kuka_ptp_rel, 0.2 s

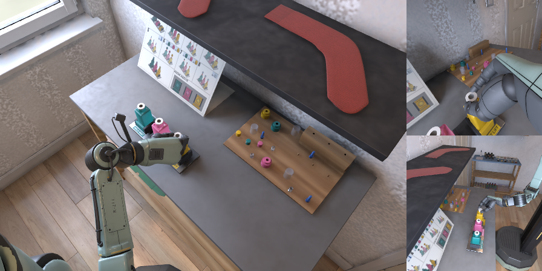R joints -69 -1 112 -56 -88 123, 433 367 139, 58 48 -67, 67 -74 5, 10, tips 20 34 148, 21 73 150, 8 54 76, -13 52 67. Torso joints 694. Base. Camera 237 -91 888, 30 46 -83, 83 -56 -1

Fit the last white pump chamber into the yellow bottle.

PTP_REL {A1 0.02, A2 -0.19, A3 -1.00, A4 -0.03, A5 0.68, A6 0.97}
GRIP(0.0)
